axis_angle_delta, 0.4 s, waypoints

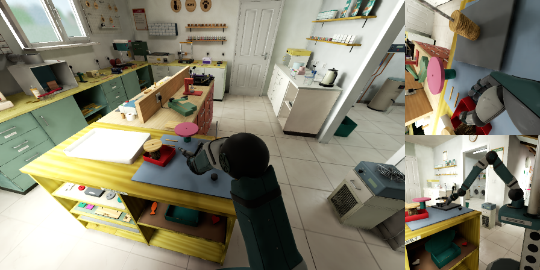R 659 282 966, 69 72 0, 38 -37 -85, 40, tips 15 19 125, 21 74 126, 4 74 125. Base. Head 0 36. Camera 28 173 1537, 81 0 -59, -1 -100 0

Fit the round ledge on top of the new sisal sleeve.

position: -0.4 13.3 -0.2; rotation: 0.68 0.71 -0.21 25.3; thumb: 0.0 0.0 0.0; index: 0.0 0.0 0.0; middle: 0.0 0.0 0.0
base: 0.0 0.0 0.0
